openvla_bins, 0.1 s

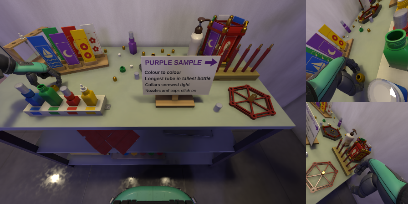R 526 -187 359, 0 62 78, -49 -68 54, 38, tips 15 20 124, 23 73 125, 6 73 125, -10 40 66, -21 39 60. L -453 -73 553, 0 60 80, -64 61 -46, 37, tips 15 -21 124, 24 -73 125, 6 -74 126, -10 -40 66, -21 -39 60. Base. Head 0 40. Camera 1219, 0 -61 -79

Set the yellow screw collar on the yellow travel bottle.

128 128 128 128 128 128 102 128 128 128 128 128 128 128 128 128 128 128 128 128 128 128 128 129 129 128 128 128 100 128 128 128 128 128 128 128 128 128 128 128 128 128 128 128 128 128 128 128 128
